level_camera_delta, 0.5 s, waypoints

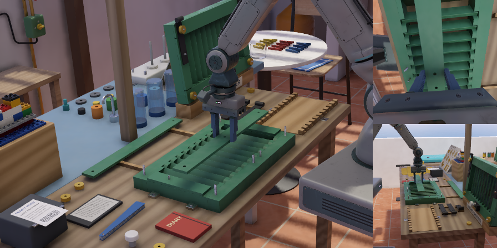R 62 726 1569, -1 100 0, -83 -1 56, 45. Base. Camera 1608, -2 40 92, 100 6 0

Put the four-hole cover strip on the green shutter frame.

R531498479500499500490 B500500500
